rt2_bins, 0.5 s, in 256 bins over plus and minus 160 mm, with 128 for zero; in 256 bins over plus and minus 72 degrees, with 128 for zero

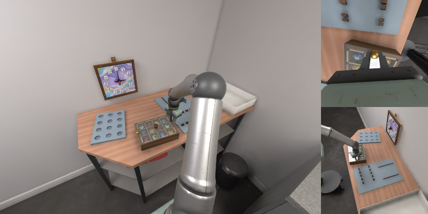R 518 -257 88, 0 0 -100, -98 -21 0, 24. Camera 8 110 704, 69 -37 -62, -47 -88 0

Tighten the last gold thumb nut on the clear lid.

0 128 128 128 128 128 24 210
